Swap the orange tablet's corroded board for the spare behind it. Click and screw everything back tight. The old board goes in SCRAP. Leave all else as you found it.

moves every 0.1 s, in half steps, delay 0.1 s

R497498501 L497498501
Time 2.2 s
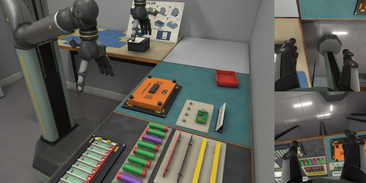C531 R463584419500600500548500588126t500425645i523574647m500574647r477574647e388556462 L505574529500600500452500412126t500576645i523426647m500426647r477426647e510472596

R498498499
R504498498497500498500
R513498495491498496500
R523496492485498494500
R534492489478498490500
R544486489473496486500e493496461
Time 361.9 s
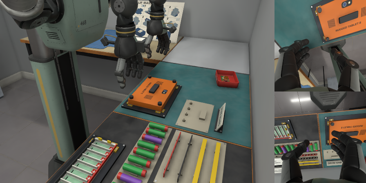C531 R492579407500600501538499593066t500458645i523541647m500542647r477541647e446484353 L523579478500600501431501427065t500541645i523459647m500459647r477459647e536477545

R496500488 L535496541500436500500e496516548
L522498528500458500500e498510528
L509500511
Rt500499500 L501500503501496498500
hold
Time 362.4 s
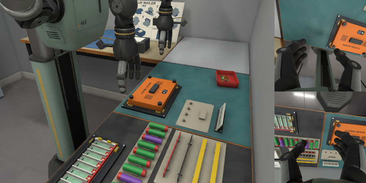C531 R492579403500600500524500597078t500452645i523547647m500547647r477547646e443485352 L531578487499600500475500403079t500549645i523453647m500453647r477453647e535480557

hold
R499498502
hold
hold
hold
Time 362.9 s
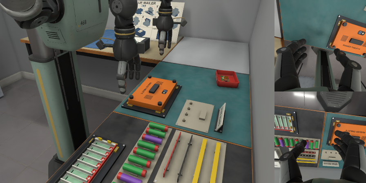C531 R492579403500600500524500597078t500451645i523547647m500547647r477547646e443485352 L531578487500600500475500403079t500549645i523453647m500453647r477453647e535479556

hold
hold
hold
hold
hold
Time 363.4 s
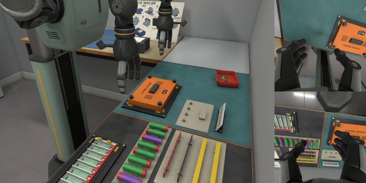C531 R492579403500600500525500597078t500451645i523547647m500547647r477547646e443485352 L531578487500600500475500403079t500549645i523453647m500453647r477453647e535479556

hold
hold
hold
hold
hold
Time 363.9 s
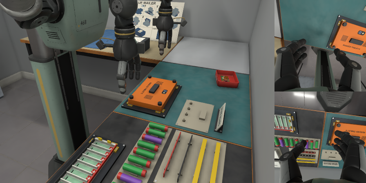C531 R492579403500600500525500597078t500451645i523547647m500547647r477547646e443485352 L531578487500600500475500403079t500549645i523453647m500453647r477453647e535479556

done
